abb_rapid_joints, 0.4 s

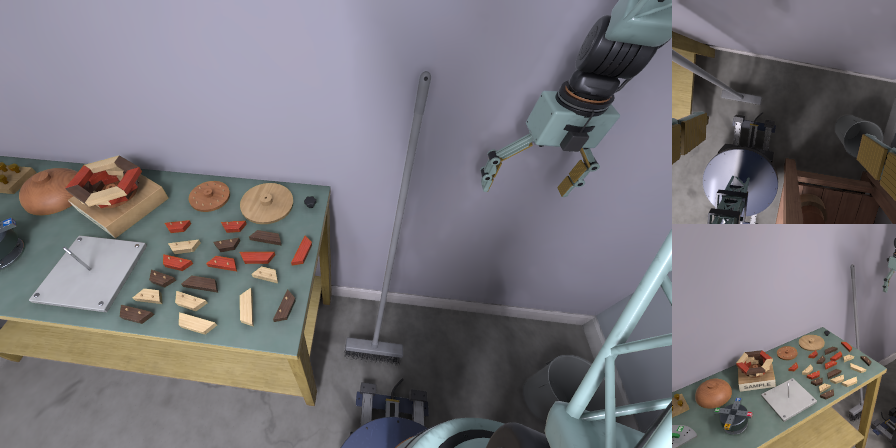R joints 18 31 118 0 32 -18, 654 -199 223, 0 0 -100, 0 -100 0, 176. Torso joints 222. Base. Camera 55 216 795, 62 6 -78, 9 -100 0
MoveAbsJ [17.7,30.6,117.6,0.3,31.8,-18.0], vmax, fine, tool0;
g_MoveTo 175.9;
Set_torso [222.4];
Set_base [0.0,0.0,0.0];

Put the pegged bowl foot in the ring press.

MoveAbsJ [17.6,30.5,117.7,0.0,31.8,-17.6], vmax, fine, tool0;
g_MoveTo 176.0;
Set_base [-5.1,-0.4,10.1];
